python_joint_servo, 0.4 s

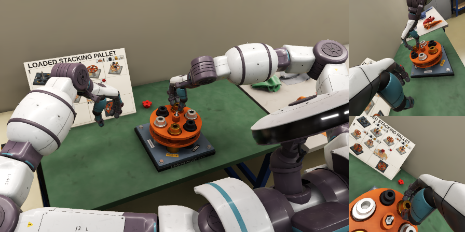R joints 145 30 -100 112 -112 75 -99, 738 33 157, 1 0 -100, 100 9 0, 25, tips 21 34 153, 34 78 154, 8 82 155. L joints 124 73 -72 107 107 -70 -21, 691 331 193, 0 -1 -100, -57 82 -1, 47, tips 22 -25 153, 34 -91 154, 9 -92 155. Torso joints 282. Base. Camera -185 485 921, 70 -34 -63, -37 -92 8
right.servo_j([2.526, 0.531, -1.751, 1.958, -1.963, 1.317, -1.727])
right.gripper.move(0.025)
right.move_thumb(0.021, 0.034, 0.153)
right.move_index(0.034, 0.078, 0.154)
right.move_middle(0.008, 0.082, 0.155)
left.servo_j([2.173, 1.266, -1.264, 1.875, 1.876, -1.226, -0.358])
left.gripper.move(0.047)
left.move_thumb(0.022, -0.025, 0.153)
left.move_index(0.034, -0.091, 0.154)
left.move_middle(0.009, -0.092, 0.155)
torso.move(0.282)
base.move(0.000, 0.000, 0.000)

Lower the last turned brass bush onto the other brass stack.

right.servo_j([2.518, 0.530, -1.754, 1.959, -1.973, 1.314, -1.724])
right.gripper.move(0.010)
right.move_thumb(0.023, 0.062, 0.144)
right.move_index(0.032, 0.066, 0.150)
right.move_middle(0.008, 0.067, 0.149)
left.move_thumb(0.022, -0.024, 0.153)
left.move_index(0.033, -0.091, 0.154)
